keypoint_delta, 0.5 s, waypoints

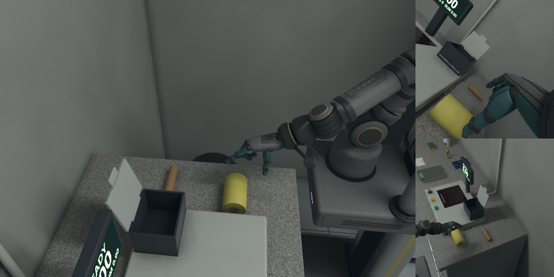R 89 667 609, -36 93 -2, -93 -35 9, 61, tips 13 -11 103, 13 89 104, 5 37 63. Camera 802, -1 68 73, 100 1 0

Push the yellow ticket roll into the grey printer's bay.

R496545486505502512497498515t500502501i500499501m500500500
